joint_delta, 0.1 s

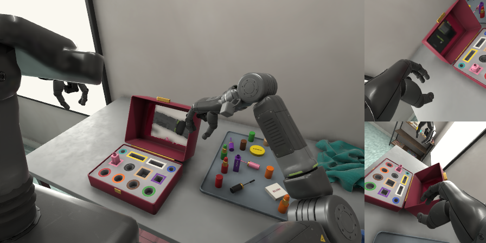R joints 85 40 -40 98 98 -85 -19, 521 -117 182, 4 19 -98, 28 94 19, 28, tips 15 26 124, 24 69 125, 6 68 125, -10 41 66, -21 39 60. L joints 108 70 -59 110 94 -87 16, 482 297 224, 0 0 -100, -90 44 -1, 32, tips 15 -23 125, 24 -71 125, 6 -70 125, -10 -40 66, -22 -39 60. Torso joints 145. Base. Camera -7 -254 559, 80 29 -53, 34 -94 0

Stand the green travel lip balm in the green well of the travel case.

R500524487432499490411500t500500500i500500500m500500500r500500500l500500500 L502499501500501498500499t500499500i500500500m500500500r500500500l500500499 T499 B500500500
